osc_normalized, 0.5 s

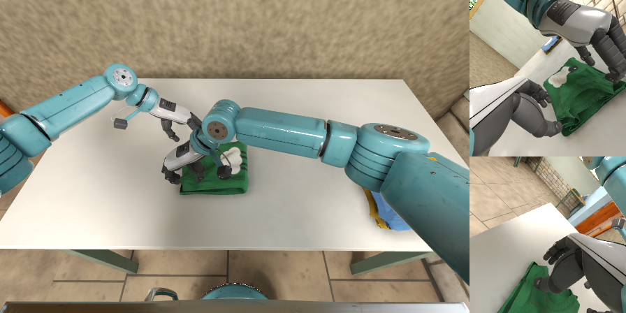R 418 126 867, 0 0 -100, -3 100 -1, 41, tips 15 19 124, 21 75 125, 4 76 125. L 556 146 876, 0 -10 -99, -5 99 -10, 44, tips 15 -17 124, 21 -76 125, 4 -77 125. Base. Head 0 54. Camera 138 0 1362, 58 0 -81, 0 -100 0

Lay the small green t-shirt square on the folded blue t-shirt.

[0.005, 0.034, -0.071, 0.000, 0.000, 0.000, 0.14, 0.000, 0.000, 0.000, 0.000, 0.000, 0.000, 0.000, 0.000, 0.000, -0.003, -0.060, -0.068, 0.000, 0.000, 0.000, 0.08, 0.000, 0.000, 0.000, 0.000, 0.000, 0.000, 0.000, 0.000, 0.000, 0.000, 0.000, 0.000, 0.000, 0.000]
